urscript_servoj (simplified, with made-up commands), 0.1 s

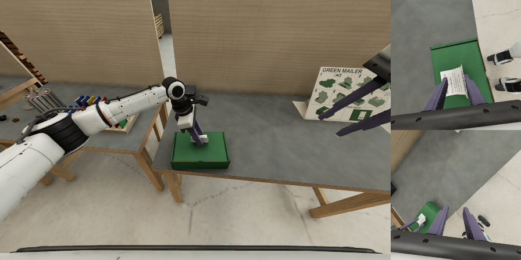R joints 108 78 -71 127 -77 106 111, 365 -329 1137, 29 0 -96, -83 -51 -25, 39. L joints 72 17 -77 78 83 -77 -36, 510 -19 893, -2 -34 -94, -100 6 0, 45. Torso joints 388. Base. Head 0 48. Camera 148 0 1355, 66 0 -75, 0 -100 0
right: servoj([1.8878, 1.3539, -1.2384, 2.2114, -1.3478, 1.8528, 1.9311])
right: rq_move(176)
left: servoj([1.2560, 0.2966, -1.3364, 1.3528, 1.4501, -1.3507, -0.6354])
left: rq_move(166)
set_torso([0.388])
set_base([0.000, 0.000, 0.0000])
set_head([0.0019, 0.8463])

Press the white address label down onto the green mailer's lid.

left: servoj([1.2548, 0.2961, -1.3372, 1.3523, 1.4484, -1.3491, -0.6345])
set_base([0.000, 0.000, -0.0001])
set_head([-0.0002, 0.8461])
